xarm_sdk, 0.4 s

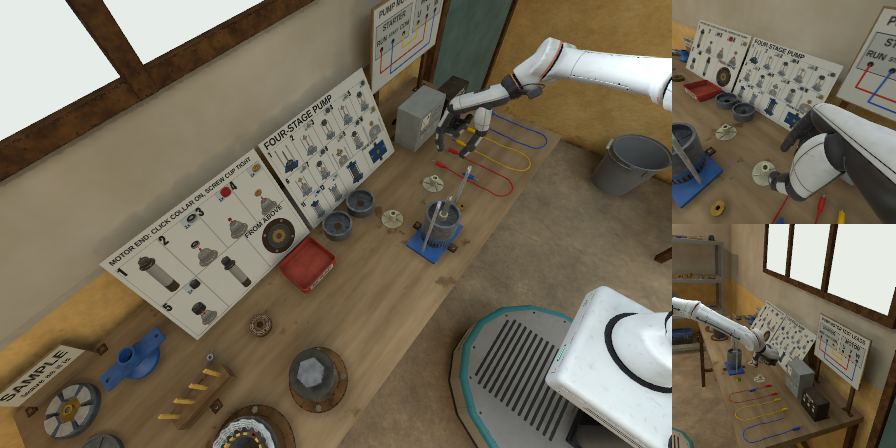R 687 -172 136, -6 39 -92, 96 27 5, 25, tips 21 34 176, 22 98 178, 8 62 106, -14 57 93, -30 55 85. Base. Camera 468 521 802, 40 -36 -84, -75 -66 -8
arm.set_servo_cartesian([686.6, -172.2, 136.2, 176.8, -23.3, 107.0])
arm.set_gripper_position(154)
arm.move_thumb(21.5, 34.2, 176.4)
arm.move_index(21.7, 98.5, 178.1)
arm.move_middle(8.5, 61.7, 105.8)
arm.move_ring(-13.9, 57.5, 93.3)
arm.move_little(-30.0, 55.2, 84.6)
base.move(0.0, 0.0, 0.0)

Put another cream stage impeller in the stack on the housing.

arm.set_servo_cartesian([693.3, -185.8, 94.0, 176.8, -24.3, 112.8])
arm.set_gripper_position(156)
arm.move_thumb(21.6, 33.8, 176.4)
arm.move_index(21.6, 98.8, 178.0)
arm.move_middle(8.3, 61.7, 105.9)
arm.move_ring(-14.4, 57.3, 92.9)
arm.move_little(-29.7, 55.1, 84.7)
